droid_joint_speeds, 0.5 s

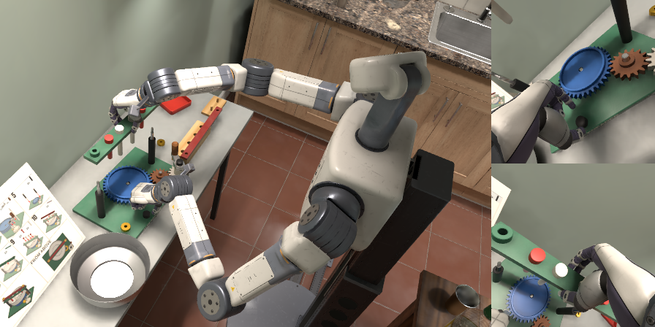R joints 82 4 -71 70 40 -88 62, 679 47 307, 3 -1 -100, 100 -6 3, 35, tips 15 22 124, 24 72 125, 7 72 125, -10 43 56, -22 42 51. L joints 26 21 -39 99 11 -75 36, 570 111 59, 0 0 -100, -100 9 0, 23, tips 15 -20 124, 15 -73 125, 7 -44 68, -10 -42 60, -22 -41 55. Torso joints 766. Base. Camera 154 828 1227, 14 -66 -74, -91 -38 17

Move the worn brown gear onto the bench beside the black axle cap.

[0.00, 0.00, 0.00, 0.00, 0.00, 0.00, 0.00, 0.79, 0.000, 0.000, 0.000, 0.000, 0.000, 0.000, 0.000, 0.000, 0.000, 0.000, 0.000, 0.000, 0.000, 0.000, 0.000, 0.33, -0.36, -0.19, -0.35, 0.14, 0.04, -0.28, 0.73, 0.000, 0.001, 0.002, 0.000, -0.002, 0.001, -0.001, 0.001, 0.010, 0.000, 0.001, 0.010, 0.000, 0.001, 0.005, -0.002, 0.000, 0.000, 0.000]
